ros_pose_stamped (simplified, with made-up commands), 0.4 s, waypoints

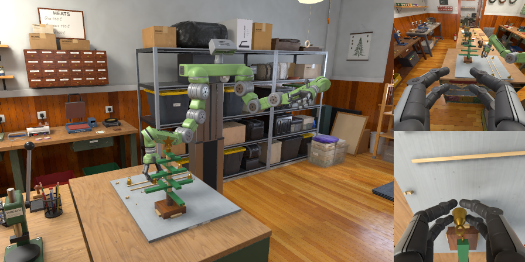R 305 -628 105, 16 -1 -99, 4 100 -1, 3, tips 18 -11 143, 18 8 142, -18 19 146, -18 -19 146. L 631 98 517, 2 -92 -39, -100 -3 0, 38, tips 18 27 147, 18 -27 147, -18 -27 147, -18 27 147. Base. Camera 1635 -1133 749, -83 49 -25, 51 86 0
right_pose: {position: {x: 0.3049, y: -0.6282, z: 0.1048}, orientation: {x: 0.021, y: 0.996, z: -0.005, w: 0.081}}
right_gripper: {position: 0.0027}
right_thumb: {thumb_x: 0.0181, thumb_y: -0.0106, thumb_z: 0.1433}
right_index: {index_x: 0.0184, index_y: 0.0081, index_z: 0.1420}
right_middle: {middle_x: -0.0184, middle_y: 0.0193, middle_z: 0.1462}
right_ring: {ring_x: -0.0184, ring_y: -0.0191, ring_z: 0.1458}
left_pose: {position: {x: 0.6314, y: 0.0983, z: 0.5168}, orientation: {x: 0.599, y: -0.582, z: 0.394, w: 0.384}}
left_gripper: {position: 0.0376}
left_thumb: {thumb_x: 0.0184, thumb_y: 0.0269, thumb_z: 0.1466}
left_index: {index_x: 0.0184, index_y: -0.0267, index_z: 0.1467}
left_middle: {middle_x: -0.0184, middle_y: -0.0271, middle_z: 0.1465}
left_ring: {ring_x: -0.0184, ring_y: 0.0271, ring_z: 0.1466}
base: {forward: 0.0000, left: 0.0000, turn_left: 0.000}

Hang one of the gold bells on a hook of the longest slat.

right_pose: {position: {x: 0.3266, y: -0.6250, z: 0.0965}, orientation: {x: -0.003, y: 0.997, z: -0.002, w: 0.079}}
right_gripper: {position: 0.0023}
right_thumb: {thumb_x: 0.0181, thumb_y: -0.0104, thumb_z: 0.1432}
right_index: {index_x: 0.0184, index_y: 0.0075, index_z: 0.1420}
right_middle: {middle_x: -0.0184, middle_y: 0.0069, middle_z: 0.1422}
right_ring: {ring_x: -0.0184, ring_y: -0.0078, ring_z: 0.1419}
left_pose: {position: {x: 0.6323, y: 0.0977, z: 0.5165}, orientation: {x: 0.601, y: -0.583, z: 0.392, w: 0.382}}
left_gripper: {position: 0.0377}
left_thumb: {thumb_x: 0.0184, thumb_y: 0.0264, thumb_z: 0.1467}
left_index: {index_x: 0.0184, index_y: -0.0268, index_z: 0.1466}
left_middle: {middle_x: -0.0184, middle_y: -0.0268, middle_z: 0.1467}
left_ring: {ring_x: -0.0184, ring_y: 0.0267, ring_z: 0.1467}
base: {forward: -0.0001, left: -0.0002, turn_left: 0.000}
